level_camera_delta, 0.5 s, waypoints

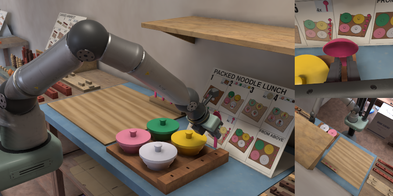R 228 535 1031, 52 75 42, 62 0 -78, 9. Base. Camera 650, -1 36 93, 100 2 0

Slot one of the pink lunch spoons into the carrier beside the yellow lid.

R502511492500500500491 B500500500
